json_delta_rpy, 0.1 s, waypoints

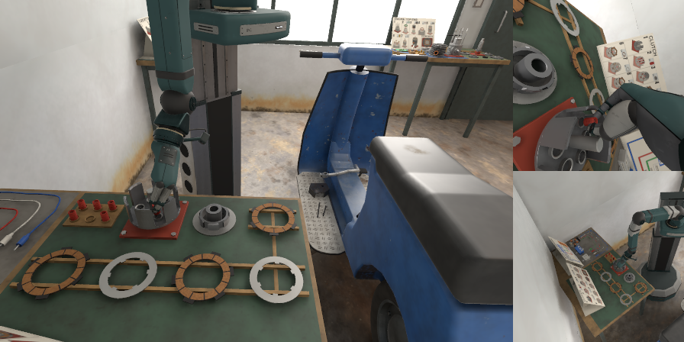R 295 -458 76, -22 -34 -91, 83 -56 1, 3, tips 15 35 124, 16 61 125, 6 44 66. Base. Camera 790 -666 499, -56 61 -55, 72 69 3

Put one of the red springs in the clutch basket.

{"arm": {"position": {"x": -0.6, "y": 1.0, "z": -14.8}, "rotation": {"roll": -0.1, "pitch": 0.1, "yaw": -0.2}, "grip": 0.00, "thumb": {"thumb_x": 0.1, "thumb_y": 4.2, "thumb_z": -1.2}, "index": {"index_x": 0.5, "index_y": -4.0, "index_z": -1.2}, "middle": {"middle_x": 0.0, "middle_y": 0.0, "middle_z": 0.1}}, "base": {"forward": 0.5, "left": 0.0, "turn_left": 0.0}}
